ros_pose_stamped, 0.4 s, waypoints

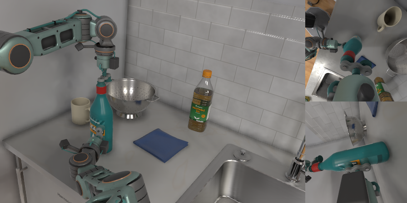R 681 212 1011, 89 46 0, 1 -2 -100, 0. L 731 246 1181, -3 -3 -100, 96 29 -4, 0. Camera 56 -394 1592, 75 48 -45, 58 -81 9
right_pose: {position: {x: 0.6814, y: 0.2120, z: 1.0113}, orientation: {x: -0.609, y: 0.360, z: -0.375, w: 0.599}}
right_gripper: {position: 0.0000}
left_pose: {position: {x: 0.7308, y: 0.2457, z: 1.1808}, orientation: {x: -0.596, y: -0.803, z: 0.023, w: 0.004}}
left_gripper: {position: 0.0000}

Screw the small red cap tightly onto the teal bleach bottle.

right_pose: {position: {x: 0.6824, y: 0.2117, z: 1.0118}, orientation: {x: -0.607, y: 0.363, z: -0.373, w: 0.600}}
left_pose: {position: {x: 0.7331, y: 0.2456, z: 1.1779}, orientation: {x: -0.600, y: -0.800, z: 0.015, w: -0.002}}
